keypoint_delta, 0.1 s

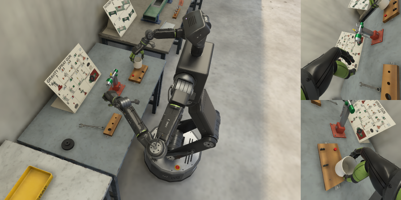R -35 1172 1387, 1 100 0, -89 1 -45, 63, tips 15 8 124, 24 87 125, 6 86 125, -10 40 62, -21 40 56. L -192 1071 858, -44 89 14, 32 30 -90, 18, tips 15 -30 124, 24 -64 125, 6 -63 125, -10 -40 66, -21 -39 60. Base. Camera 2042, 4 77 64, 100 -6 0

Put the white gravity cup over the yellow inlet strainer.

R500500500487500493513500506t501519499i499490500m500491499r500500497l500500499 L500500500501501496499499504t500500500i500500500m500500500r500500499l500500500 B500500500
